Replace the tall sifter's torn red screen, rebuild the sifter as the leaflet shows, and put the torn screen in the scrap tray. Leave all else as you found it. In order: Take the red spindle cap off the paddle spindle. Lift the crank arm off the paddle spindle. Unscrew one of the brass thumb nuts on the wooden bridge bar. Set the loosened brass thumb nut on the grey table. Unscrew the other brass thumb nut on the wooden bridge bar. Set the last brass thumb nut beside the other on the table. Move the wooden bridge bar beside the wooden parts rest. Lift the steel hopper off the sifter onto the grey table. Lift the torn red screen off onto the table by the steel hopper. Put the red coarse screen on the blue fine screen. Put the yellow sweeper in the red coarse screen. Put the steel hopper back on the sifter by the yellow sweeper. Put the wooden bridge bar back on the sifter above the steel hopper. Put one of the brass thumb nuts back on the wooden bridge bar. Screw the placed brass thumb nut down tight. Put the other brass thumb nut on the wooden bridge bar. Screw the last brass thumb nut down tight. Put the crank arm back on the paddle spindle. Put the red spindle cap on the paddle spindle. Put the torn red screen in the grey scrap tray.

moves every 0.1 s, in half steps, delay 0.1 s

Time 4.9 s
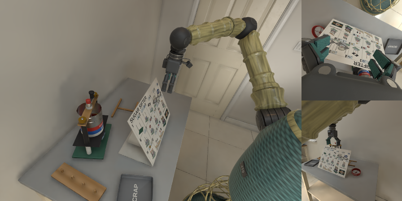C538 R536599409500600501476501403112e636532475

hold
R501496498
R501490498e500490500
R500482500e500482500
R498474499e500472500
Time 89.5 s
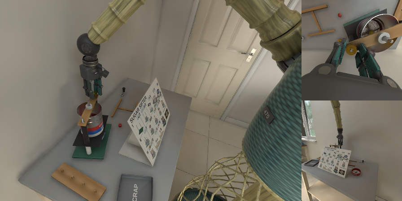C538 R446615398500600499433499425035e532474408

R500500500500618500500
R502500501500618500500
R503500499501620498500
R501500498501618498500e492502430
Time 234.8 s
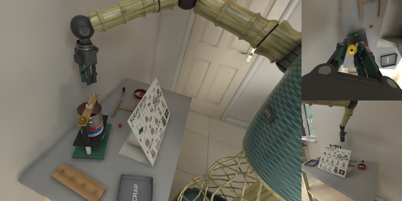C538 R439602405499600500588500453025e543505453

R513496487500404500500e506514513
R513494487500404500500e503512509
R513494487500402500500e505512510
R512494489500402500500e505512510
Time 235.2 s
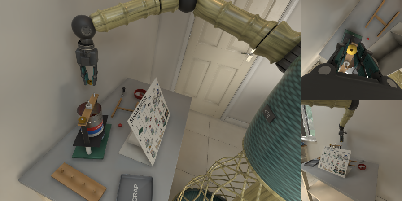C538 R442601402500600500597500523025e544508456

R512496489500402500500e505512510
R512496489500404500500e505512510
R511496487499406502500e504508508
R510496489499412502500e506508508
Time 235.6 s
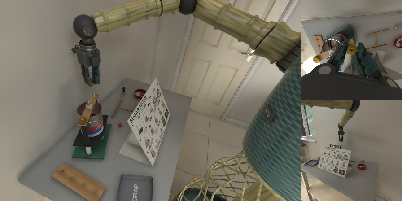C538 R444600400500600500557500582025e545510458

R509496491500422500500e506510508
R508496494500444500500e503508505
R506498496500466500500e501502503
R503498497500484500500
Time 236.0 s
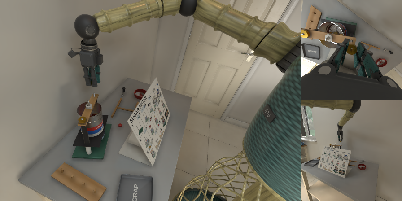C538 R446599398500600499504501600025e546512459

hold
hold
hold
R498508499502494501500
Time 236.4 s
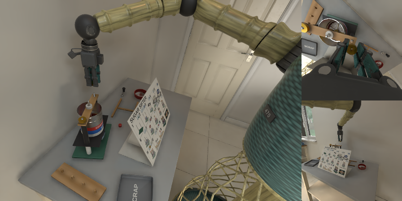C538 R446599398500600499497501600025e546512460

R498520499502490501500
R497536497500484500500
R497544497500480500500e492528497
R498540499500486500500e492526497
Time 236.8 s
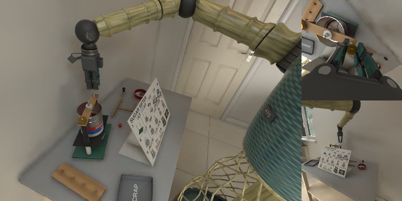C538 R446605398500600500488500599025e545514459

R500526500e496514499
R501510498e498506499
hold
hold
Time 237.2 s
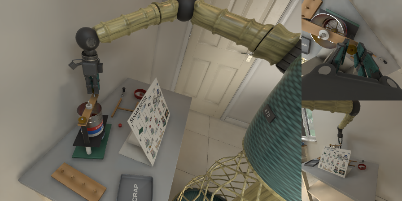C538 R446610398500600500484500599025e544518458

hold
R500500500
R500504500
R500508500
R501510498
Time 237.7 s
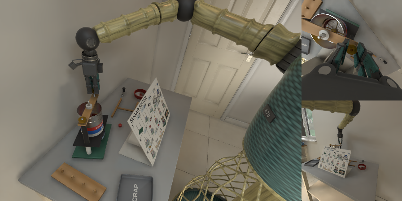C538 R446610398500600500484500599025e544518458

R501510498
R501510498
R500510500
R500510500
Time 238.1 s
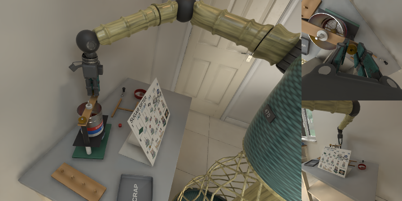C538 R446612398500600500484500599025e544519458

R500510500
R500506500
hold
hold
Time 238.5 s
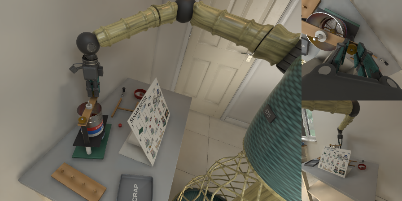C538 R446614398500600500484500599025e544519458

R500502500500542500500e500500500
R500502500500586500500
R501504498500602500500e487432468
R501504498500604500500e478388440
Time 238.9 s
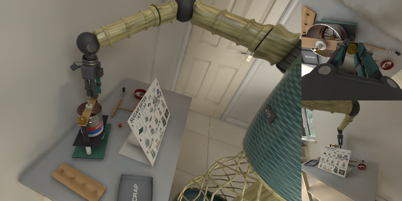C538 R446614398500600500524500597025e544518458

R501502498501606498500e483406444
R501502498503606499500
R500502500503604499500
R500502500501608498500e492472474
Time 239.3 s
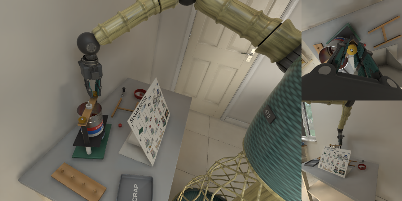C538 R446614398500600500585500552025e541500448

R501502498501608498500
R501500498501610498500e494472475
R501502498500608500500
R501502498500610500500
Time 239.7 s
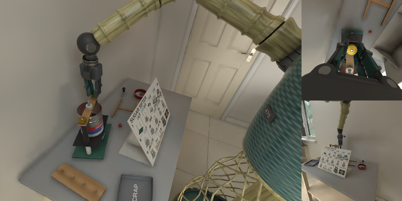C538 R446614398500600500596500473025e539494442

R501502498499608497500e491470463
R501502498499610497500
R501502498499612497500e491470459
R501502498501614498500
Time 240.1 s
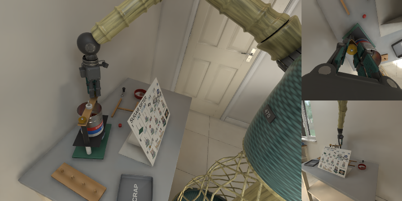C538 R446614398500600500546500411025e537486434

R501502498501616498500e489470450
R501502498500616500500
R501502498498614499500
R501502498499614497500e490474442
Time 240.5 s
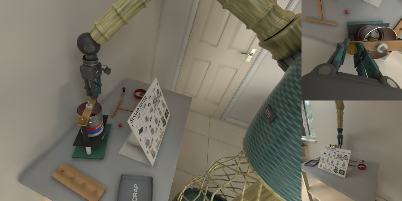C538 R446614398500600500462500407025e535479424

R501502498501614498500
R501502498500614500500
R501502498500614500500e491482434
R503502499501614498500
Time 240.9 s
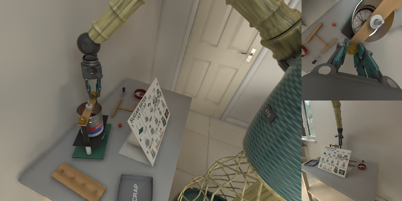C538 R446614398500600500405500468025e533474410

R503502499501616498500
R503502499501614498500e489492431
R503502499501602498500
R503502499501562498500
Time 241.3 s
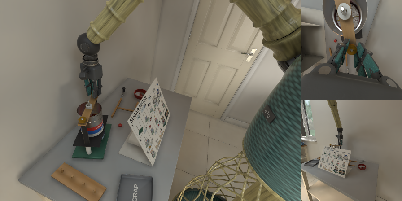C538 R446614398499600500414499550025e531471396

hold
hold
R500500500500500500500
hold
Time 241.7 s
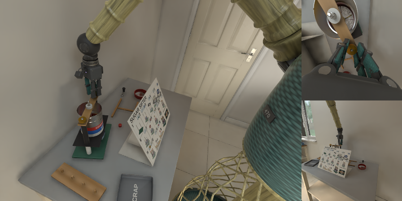C538 R446614398500600500424499565025e530471390

hold
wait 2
R500500500500500500510
hold
hold
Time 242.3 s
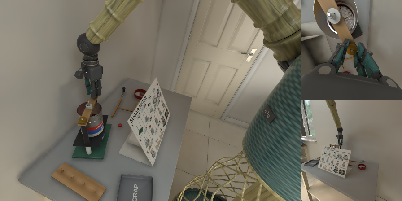C538 R446614398500600500424499565030e530471390

hold
R501500498500476500500
R501500498500428500500
R500502500500394500500
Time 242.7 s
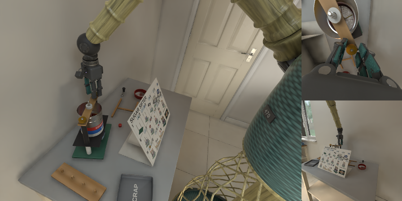C538 R446615398500600500420499560035e530471391

R501500503500382500500e510512577
R500500500500380500500
R501500498500380500500
R501500498500382500500e509524573
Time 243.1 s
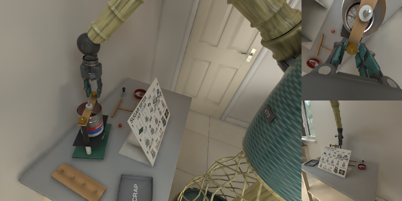C538 R446615398500600500402500480035e532473406

R500498500500380500500
R500500500500382500500e511530567
R500502500500380500500
R501500498499382502500
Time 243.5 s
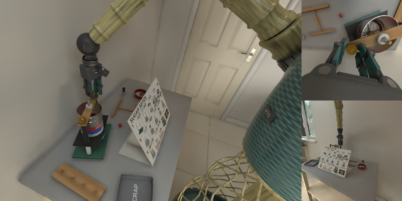C538 R446615398500600500454500411035e534478421

R501500498499384502500e511534556
R500498500502386501500
R500500500502386501500e509538549
R501500498500386500500
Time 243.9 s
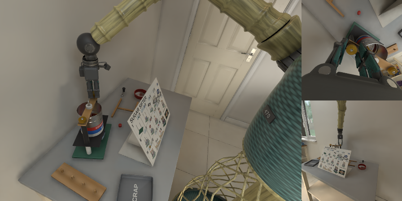C538 R446615398500600500539500408035e537485432

R500502500500390500500e508542545
R500500500500392500500e512544546
R500500500500392500500
R501500498500392500500e508532528
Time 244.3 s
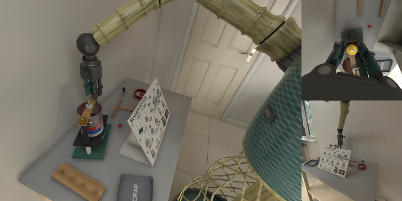C538 R446615398500600500595500467035e539494442

R501500498500392500500
R501500498500394500500e507528523
R500500500499396502500
R500500500499398502500e506528521
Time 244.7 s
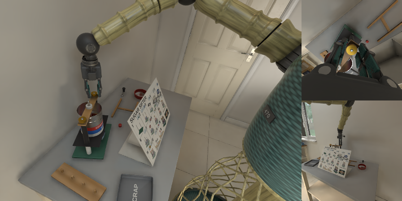C538 R446615398500600500589500546035e540501448

R501500498500410500487
R501500498500448500500
hold
hold
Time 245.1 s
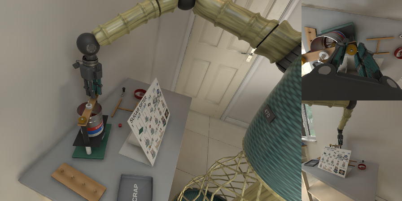C538 R446615398500600500546500589027e541505451

R501500498500514500500e496484488
R501500498500554500493e489450463
R501500498500592500504
R501500498501608498500
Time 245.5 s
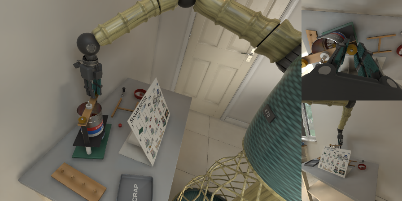C538 R446615398500600499560501580026e540500448

R501500498501608498500
R501500498501608498500
R501500498501610498500e491468465
R501500498501610498500
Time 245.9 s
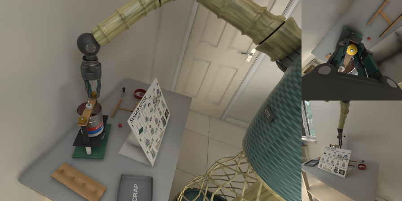C538 R446615398500600499599500511026e538491440

R501500498501612498500e491468459
R501500498501614498500
R501500498501614498500
R501500498501614498500e491470451
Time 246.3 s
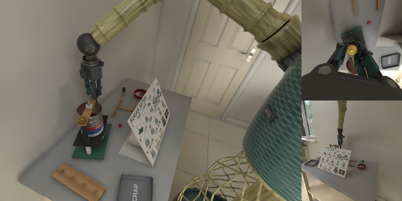C538 R446615398500600500575500433026e536484431

R501500498500616500500
R501500498500618500500
R501500498499620497500
R501500498499618497500e489476437
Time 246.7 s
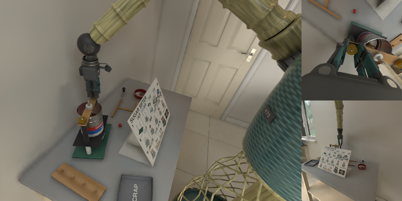C538 R446615398500600500497500400026e534477419

R501500498501620498500
R501500498500620500500
R501500498500620500500e490486429
R501500498501620498500
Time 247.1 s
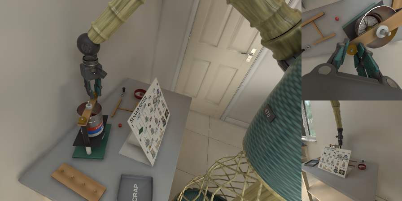C538 R446615398500600500427500432026e532473404

R501500498501620498500
R501500498501618498500e491498427
R501500498501618498500
R500500500501596498500
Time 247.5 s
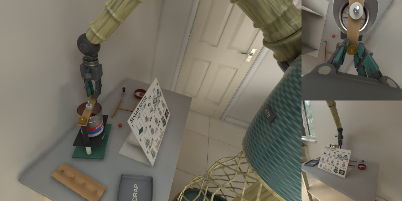C538 R446615398500600500403500525026e530471389

R501500498501550498500
hold
hold
R500500500500498500510
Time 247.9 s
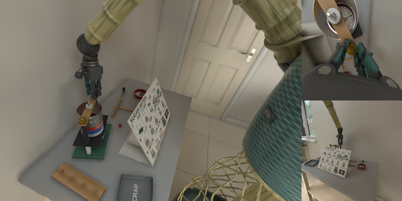C538 R446615398500600500424500565026e529471381

R500500500500498500509
hold
hold
R502500501500494500500
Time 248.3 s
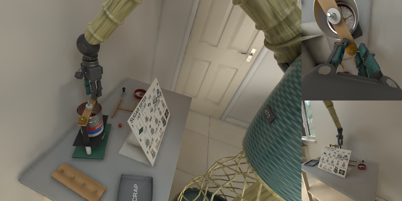C538 R446615398500600500424500565035e529472381

R501500498500456500500
R501498498500410500500
R500498500500384500500e508498577
R499500502500380500500
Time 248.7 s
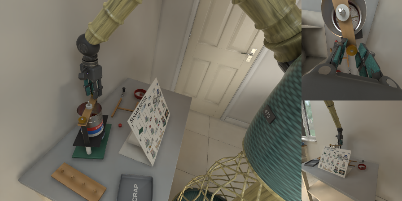C538 R446615398500600500406500535035e529471386

R499500502499382502500
R501500498499382502500
R501500498500382500500e511516573
R501500498500380500500
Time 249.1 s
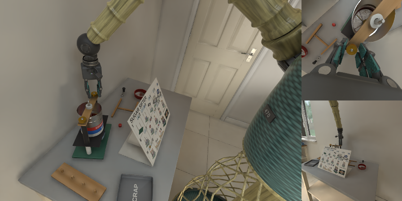C538 R446615398500600500414500449035e531472402

R500500500500382500500
R500498500500382500500e511526569
R501500498500380500500
R500500500499380502500
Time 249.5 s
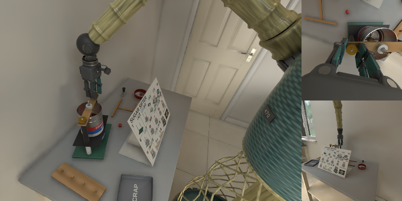C538 R446615398501600500486500401035e534477417

R500500500499384502500e511532561
R501500498500386500500
R501500498502386501500
R501500498500386500500e509536547
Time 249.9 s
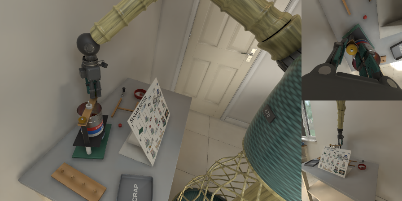C538 R446615398500600500568500426035e536484430

R501500498500388500500
R502502501500390500500e511544548
R500500500499392502500e511546548
R500500500499392502500
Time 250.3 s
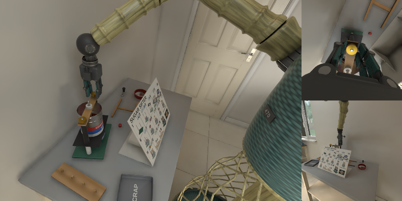C538 R446615398500600500600500502035e538492440

R501498498500392500500e507534530
R501500498500392500500
R498500499500400500487
R500500500500440500500
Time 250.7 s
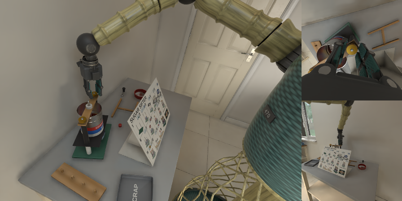C538 R446615398500600500568500574035e540500447

R501500498500480500500
hold
R501500498500510500500
R501500498500550500492
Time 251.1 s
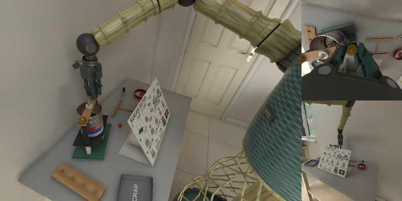C538 R446615398500600500546500589027e540501448

R501500498500590500500
R501500498500606500500
R501500498500610500500
R501500498500608500500
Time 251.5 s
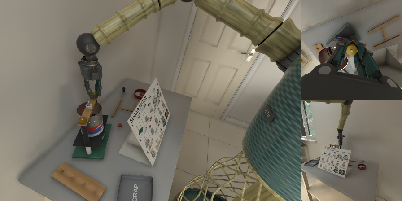C538 R446615398500600500586500551027e539496443

R501500498500608500500e494468468
R501500498500608500500
R499500497500612500500
R499500497500614500500e491468457
